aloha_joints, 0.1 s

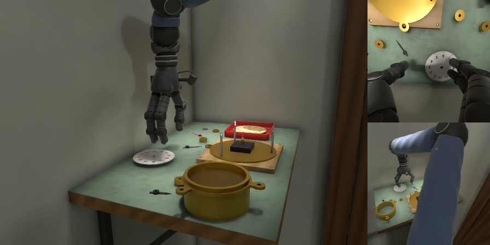R joints 126 -2 -121 87 -60 37 44, 767 171 78, 0 0 -100, -71 71 0, 96, tips 0 -60 177, 15 58 178, -15 59 179. Torso joints 449. Base. Camera 41 374 279, 92 -31 -23, -33 -94 -3
[2.199, -0.027, -2.119, 1.519, -1.043, 0.653, 0.760, 0.63, 0.000, -0.060, 0.177, 0.015, 0.058, 0.178, -0.015, 0.059, 0.179, 0.449, 0.000, 0.000, 0.000]

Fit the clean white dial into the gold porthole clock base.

[2.190, -0.087, -2.118, 1.499, -1.012, 0.655, 0.718, 0.63, 0.000, -0.060, 0.176, 0.015, 0.058, 0.178, -0.015, 0.059, 0.179, 0.450, 0.000, 0.000, 0.000]
